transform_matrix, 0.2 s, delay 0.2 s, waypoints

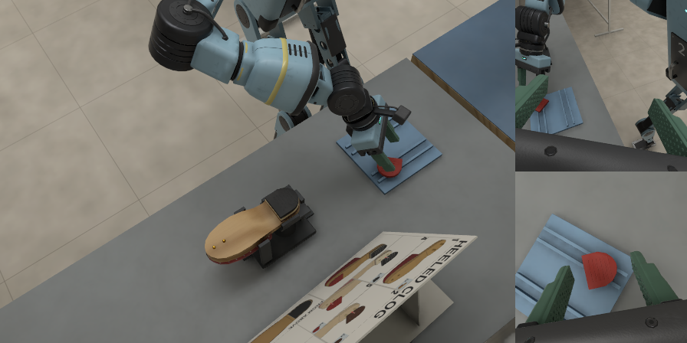R 546 -233 96, 42 33 -85, 63 -77 1, 63. L 404 59 341, -34 -84 -43, -85 47 -25, 110. Camera 871 -737 1026, -43 24 -87, 59 80 -7
right matrix: 0.653 0.634 0.415 0.546 0.540 -0.774 0.332 -0.233 0.532 0.007 -0.847 0.096; gripper: 0.063
left matrix: -0.409 -0.848 -0.336 0.404 -0.282 0.468 -0.838 0.059 0.868 -0.248 -0.431 0.341; gripper: 0.110

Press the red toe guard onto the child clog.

right matrix: 0.642 0.649 0.408 0.548 0.554 -0.760 0.339 -0.224 0.530 0.008 -0.848 0.075
left matrix: -0.409 -0.848 -0.336 0.404 -0.281 0.468 -0.838 0.059 0.868 -0.248 -0.430 0.341
